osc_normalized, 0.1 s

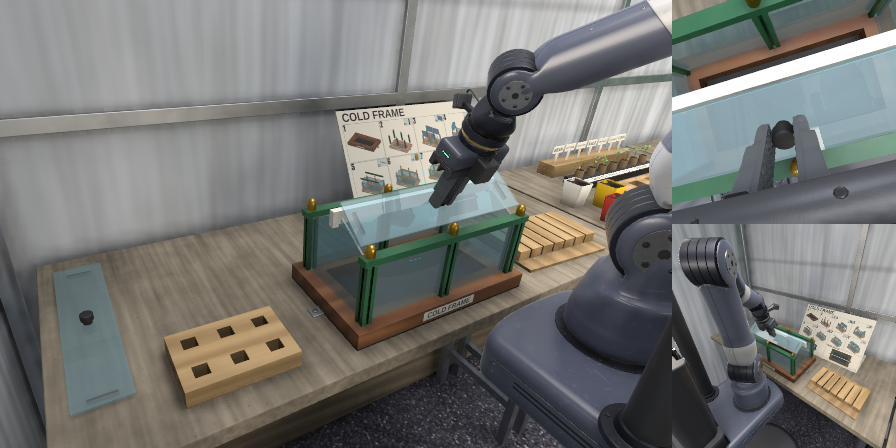R 331 124 204, 40 0 -92, 1 -100 0, 19. Base. Camera -162 657 504, 74 -49 -46, -52 -85 6

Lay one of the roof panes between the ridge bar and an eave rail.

[0.003, -0.004, -0.027, 0.001, 0.015, -0.001, 1.00, 0.000, 0.000, 0.000]
